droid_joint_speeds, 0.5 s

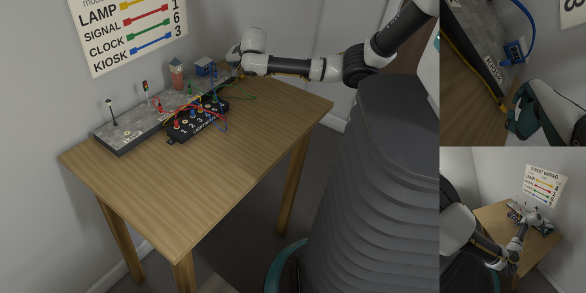R joints 9 24 82 -21 -71 25, 429 -524 31, -28 -45 -85, 85 -53 0, 6, tips 18 32 107, 18 62 108, 7 44 74, -10 41 66, -22 39 60. Torso joints 389. Base. Camera 362 514 633, 11 -72 -69, -99 -14 -1

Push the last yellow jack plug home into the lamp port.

[-0.02, -0.01, -0.20, -0.05, 0.20, 0.09, 0.94, 0.000, 0.000, 0.000, 0.000, 0.000, 0.000, 0.000, 0.000, 0.000, 0.000, 0.000, 0.000, 0.000, 0.000, 0.000, 0.000, 0.000, 0.000, 0.000]
